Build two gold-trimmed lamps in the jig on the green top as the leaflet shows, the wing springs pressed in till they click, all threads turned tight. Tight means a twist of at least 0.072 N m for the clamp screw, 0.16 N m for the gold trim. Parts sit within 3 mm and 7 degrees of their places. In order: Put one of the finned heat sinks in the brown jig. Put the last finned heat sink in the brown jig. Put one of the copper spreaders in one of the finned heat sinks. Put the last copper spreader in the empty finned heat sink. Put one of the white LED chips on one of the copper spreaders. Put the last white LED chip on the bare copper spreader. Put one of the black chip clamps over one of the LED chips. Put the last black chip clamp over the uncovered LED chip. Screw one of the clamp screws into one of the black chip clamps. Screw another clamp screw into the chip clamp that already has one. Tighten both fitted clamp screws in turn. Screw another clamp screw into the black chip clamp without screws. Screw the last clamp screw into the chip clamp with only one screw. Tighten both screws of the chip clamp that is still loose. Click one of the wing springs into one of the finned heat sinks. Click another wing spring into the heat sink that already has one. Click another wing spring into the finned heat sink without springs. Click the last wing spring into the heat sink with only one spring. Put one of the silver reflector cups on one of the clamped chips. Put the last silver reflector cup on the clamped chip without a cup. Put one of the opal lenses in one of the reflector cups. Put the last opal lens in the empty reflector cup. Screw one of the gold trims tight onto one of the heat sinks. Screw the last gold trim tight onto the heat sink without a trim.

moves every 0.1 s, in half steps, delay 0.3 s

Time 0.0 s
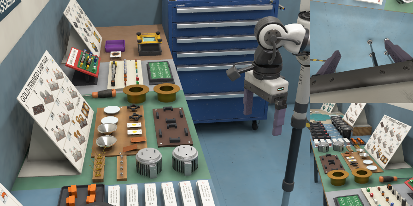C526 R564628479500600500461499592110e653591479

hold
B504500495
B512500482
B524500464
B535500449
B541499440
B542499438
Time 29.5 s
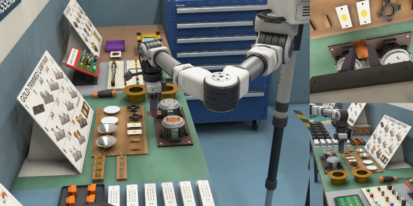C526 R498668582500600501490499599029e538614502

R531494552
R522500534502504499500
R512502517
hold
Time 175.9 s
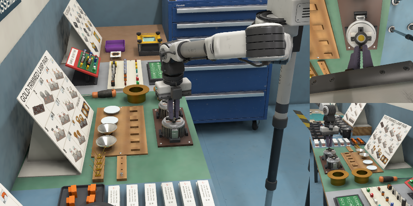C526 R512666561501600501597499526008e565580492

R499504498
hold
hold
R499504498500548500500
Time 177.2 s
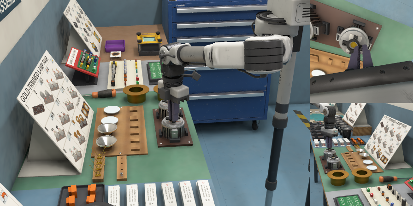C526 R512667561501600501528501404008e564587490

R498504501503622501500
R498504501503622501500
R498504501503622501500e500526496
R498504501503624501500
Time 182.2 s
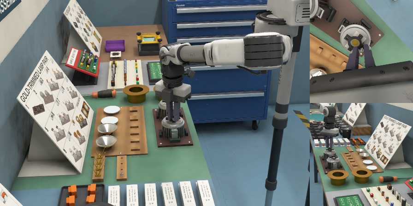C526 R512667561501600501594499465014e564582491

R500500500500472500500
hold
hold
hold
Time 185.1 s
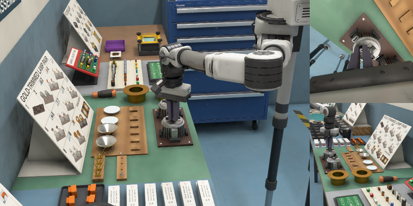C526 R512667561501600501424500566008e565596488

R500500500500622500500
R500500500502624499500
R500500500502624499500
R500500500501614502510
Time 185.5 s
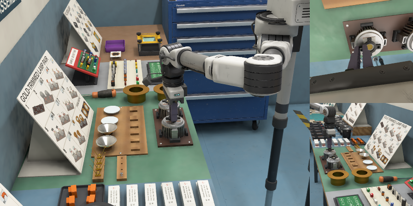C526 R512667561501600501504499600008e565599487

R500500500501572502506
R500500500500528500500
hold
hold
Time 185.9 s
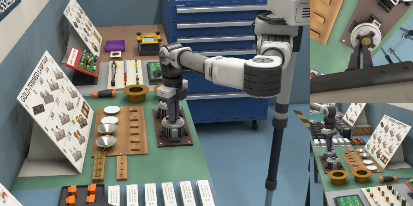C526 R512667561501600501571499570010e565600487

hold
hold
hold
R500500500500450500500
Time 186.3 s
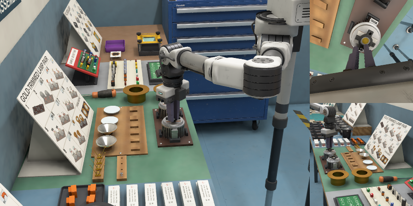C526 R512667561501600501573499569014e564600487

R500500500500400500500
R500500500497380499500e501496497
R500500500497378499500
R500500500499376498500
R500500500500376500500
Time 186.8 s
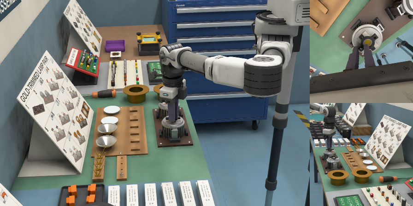C526 R512667561501600501514499599014e565599487

R499500498500378500500
R500500500499378498500
R500500500499378498500
R500500500497378499500
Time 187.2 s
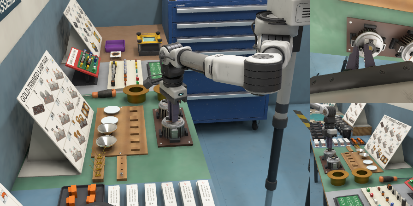C526 R512667561501600501439500580014e565597488

R500500500497378499500e500490500
R500500500500376500500
R500500500500376500500
R502500499497378499500
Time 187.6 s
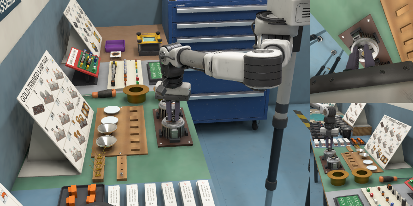C526 R512667561501600501400501503014e564595488

R500500500497378499500
R500500500500376500500e500490504
R500500500500376500500
R500500500499378498500
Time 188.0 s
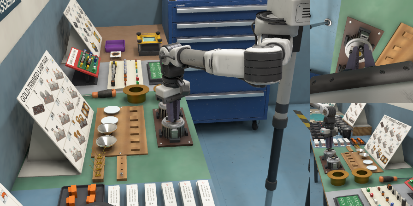C526 R512667561501600501436501423014e564591489

R500500500497378499500
R500500500497378499500
R500500500498378501500e500486504
R500500500500376500500
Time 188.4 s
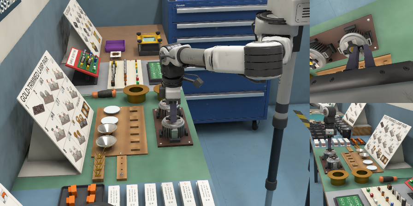C526 R512667561501600501531500405014e564588489

R502500499499376498500
R499500498499378498500
R500500500497378499500
R500500500497386499486
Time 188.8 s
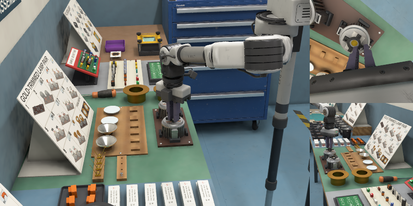C526 R512667561501600501594499465014e565585490

R500500500500426500500
R500500500500472500500
hold
hold
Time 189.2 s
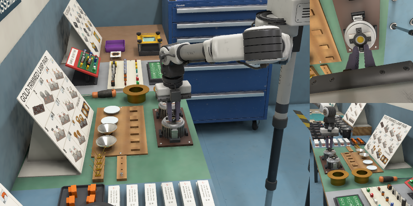C526 R512667561501600501596499529008e564580492

R500500500500500500500
hold
hold
R500500500500508500500
R500500500500550500500e499518494
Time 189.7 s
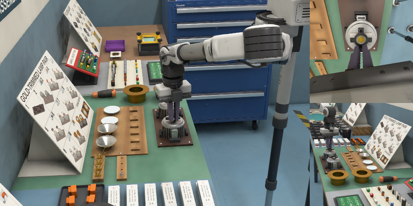C526 R512667561501600501596499530008e564580492

R500500500503596501500
R500500500503618501500
R500500500501622502500
R498500501501622502500
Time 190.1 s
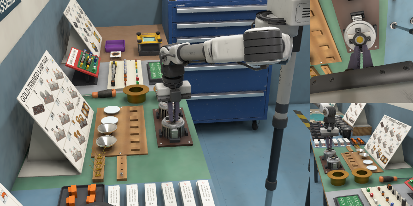C526 R512667561501600501599499484008e564583491

R500500500502622499500
R500500500502622499500
R500500500501624502500
R500500500503624501500e503524492
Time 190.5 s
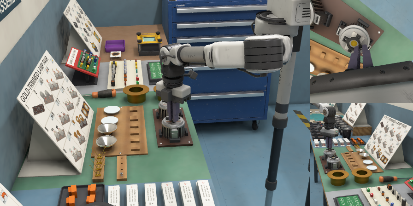C526 R512667561501600501559500419008e564587490

R500500500503622501500
R500500500503622501500
R500500500503624501500
R500500500500624500500
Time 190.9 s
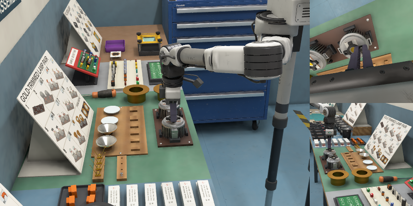C526 R512667561501600501463501407008e565591489

R500500500500622500500
R500500500503622501500
R499500498503622501500e505520496
R500500500502624499500
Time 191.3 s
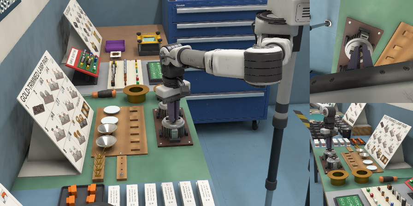C526 R512667561501600500408501461008e564593488

R500500500500624500500
R498500501501622502500
R498502501503622501500
R497502499502622499500
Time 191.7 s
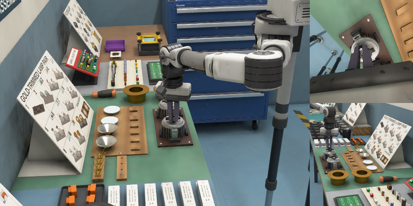C526 R512667561501600501412501548008e565596488

R497502499501624502500
R500502500501624502500
R500502500501622502500e501516497
R498502501501622502500
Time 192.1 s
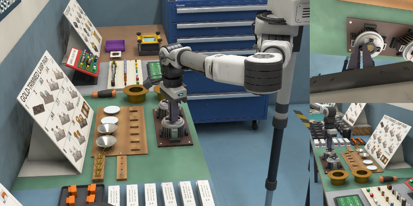C526 R512667561501600501482499598008e565598487

R498502501501614502510
R498502501500574500506
hold
R498502501500504500500
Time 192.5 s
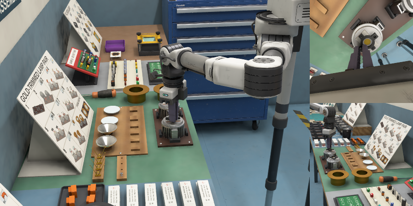C526 R512668561501600501564499577008e565601487

hold
R500500500
hold
hold
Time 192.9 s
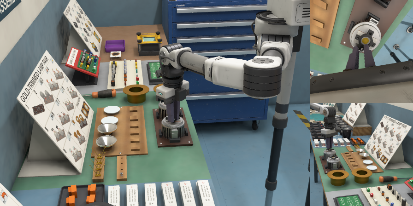C526 R512668561501600501573499568014e564601487

R500500500500450500500
R500500500500402500500
R502500499499380498500
R502500499499378498500
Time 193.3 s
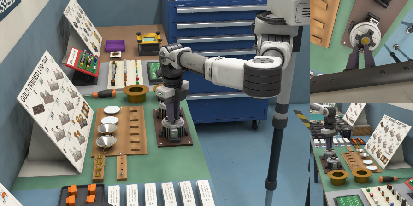C526 R512668561501600501555499584014e565600487

R500500500498376501500e502494499
R500502500498376501500
R500500500499376498500
R499500498499378498500
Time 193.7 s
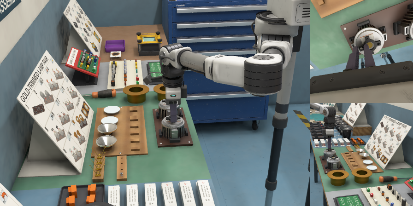C526 R512668561500600501469500595014e565598487

R498502501499378498500
R500502500500378500500
R500502500498376501500e502494499
R500500500497376499500
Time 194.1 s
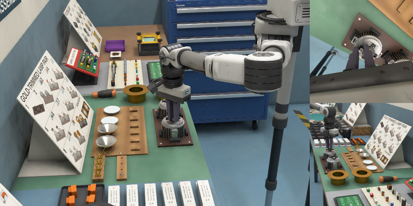C526 R512668561501600501411501546014e565596488

R500500500499378498500
R500500500499378498500
R500500500500376500500
R500502500498376501500
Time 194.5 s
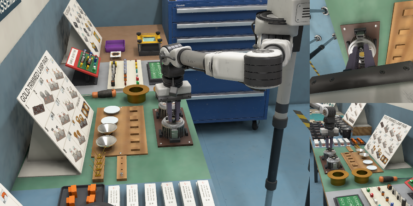C526 R512668561501600501409501459014e565594488

R500502500497378499500
R500500500499378498500
R499502498499376498500
R500502500497376499500e500490500
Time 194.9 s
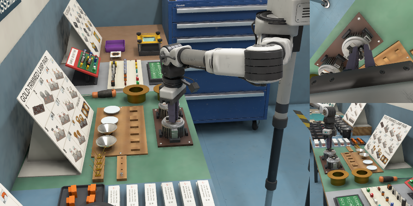C526 R512667561501600501475501403014e564591489

R500502500497378499500
R500502500498378501500
R499502498498376501500
R499502498499376498500
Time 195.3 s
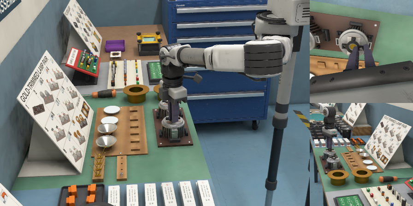C526 R512667561501600501560500420014e564588490

R499502498499378498500
R499502498497386499486
R500502500497426499500
hold
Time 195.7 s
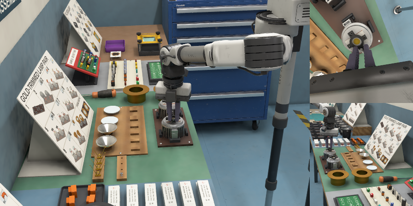C526 R512667561501600501600499497014e565584491

hold
R499502498500500500500
hold
hold
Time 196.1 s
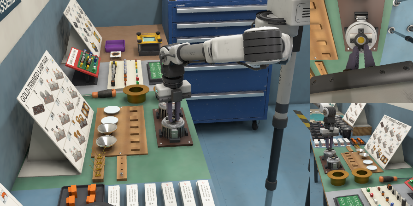C526 R512667561501600501596499529008e564581492

hold
R500502500500508500500
R500502500500550500500
R500502500503596501500
R499502498503620501500e504530489
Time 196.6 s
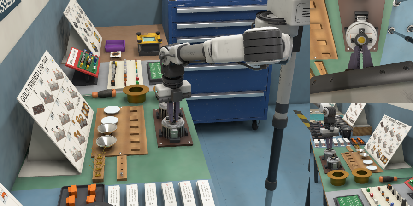C526 R512667561501600501596499528008e564581492

R499502498501624502500
R499502498501626502500
R498502501501626502500
R498502501500626500500
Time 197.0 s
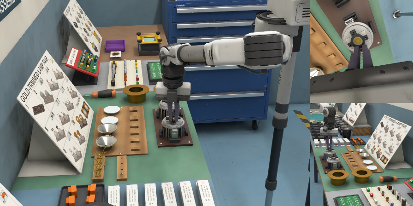C526 R512667561501600501593500464008e565586490

R498502501500626500500
R498502501503626501500e500524496
R498502501503624501500
R498502501503624501500
